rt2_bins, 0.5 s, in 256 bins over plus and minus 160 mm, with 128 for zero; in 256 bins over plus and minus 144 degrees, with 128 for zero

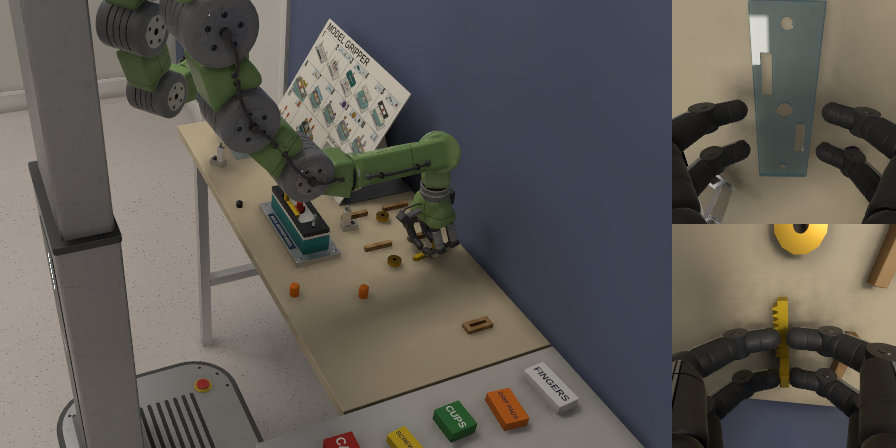R 569 -158 16, 10 2 -99, -18 98 0, 3, tips 18 -10 131, 18 10 131, -18 11 132, -18 -11 132. L 332 409 34, 0 0 -100, 100 0 0, 55, tips 18 35 135, 18 -35 136, -18 -35 135, -18 35 135. Base. Camera -235 -1213 1050, 38 70 -60, 90 -42 8

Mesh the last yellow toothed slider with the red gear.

0 126 128 128 128 128 128 220 128 122 128 128 133 128 128 134 128 128 122 128 128 128 128 128 128 128 143 128 128 128 128 128 128 128 128 128 128 128 128 128 128 128
